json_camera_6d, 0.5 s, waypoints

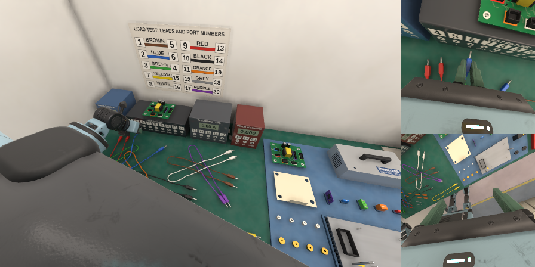R 339 -2 169, 0 68 73, 89 34 -32, 110. L -313 -15 769, 13 20 97, 97 19 -16, 11. Base. Head 28 47. Camera 616, 0 -68 -73
{"right": {"position": [0.339, -0.002, 0.169], "rotation": [0.461, -0.651, 0.603, 0.887, 0.336, -0.316], "gripper": 0.110}, "left": {"position": [-0.313, -0.015, 0.769], "rotation": [0.213, -0.963, 0.168, 0.969, 0.186, -0.162], "gripper": 0.011}, "base": [0.000, 0.000, 0.000], "head": [0.480, 0.822]}

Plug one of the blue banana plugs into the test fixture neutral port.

{"right": {"position": [0.339, -0.002, 0.169], "rotation": [0.461, -0.651, 0.604, 0.887, 0.336, -0.316], "gripper": 0.110}, "left": {"position": [-0.314, -0.013, 0.785], "rotation": [0.199, -0.966, 0.166, 0.974, 0.177, -0.139], "gripper": 0.000}, "base": [0.000, 0.000, 0.000], "head": [0.480, 0.822]}
